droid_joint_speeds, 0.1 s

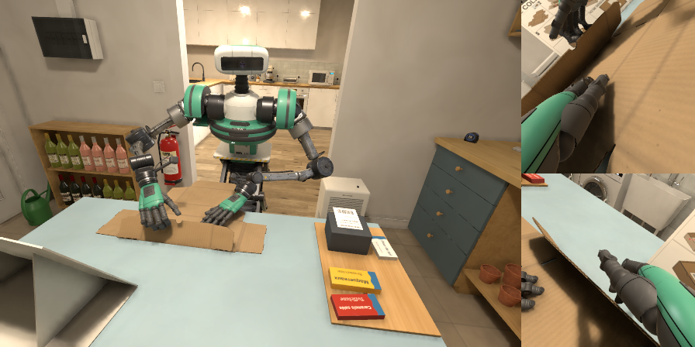R joints 44 52 -42 103 66 -51 18, 549 -157 845, -2 31 -95, 92 37 10, 0, tips 64 96 79, 23 80 105, 6 74 110, -13 78 106, -31 69 91. L joints 26 37 -56 119 7 -49 34, 432 -4 758, 24 -16 -96, -78 56 -28, 31, tips 55 -104 75, 27 -145 94, 4 -155 100, -18 -146 97, -40 -123 85. Torso joints 221. Base. Camera 1166 191 1341, -90 -7 -43, -10 99 4

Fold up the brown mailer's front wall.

[0.28, -0.46, -0.05, -0.80, 0.19, 0.00, -0.51, 1.00, 0.000, 0.000, 0.000, 0.000, 0.000, 0.000, 0.000, 0.000, 0.000, 0.000, 0.000, 0.000, 0.000, 0.000, 0.000, 0.00, 0.00, 0.00, 0.01, -0.01, 0.00, 0.00, 0.84, 0.000, 0.000, 0.000, 0.000, 0.000, 0.000, 0.000, 0.000, 0.000, 0.000, 0.000, 0.000, 0.000, 0.000, 0.000, 0.000, 0.000, 0.000, 0.00]
